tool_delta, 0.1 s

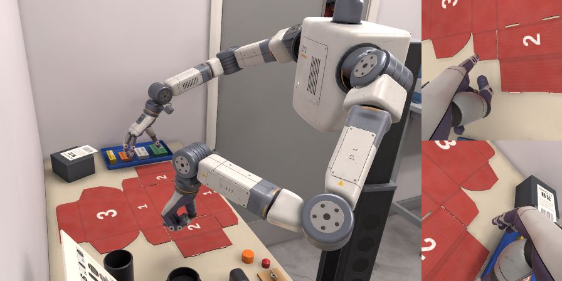R -226 621 1273, 11 99 7, -83 14 -53, 96, tips 15 -12 123, 21 106 124, 4 106 125, -13 107 122, -28 104 102. L -23 615 784, 38 89 -25, 74 -45 -49, 0, tips 28 -83 87, 27 -146 94, 6 -41 64, -10 -36 60, -16 -28 73. Base. Camera 710, 2 41 91, 100 -4 0

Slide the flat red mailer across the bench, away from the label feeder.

R503501517 L501495517t500500500i500501501m500500500r500498499l500500497 B500500500
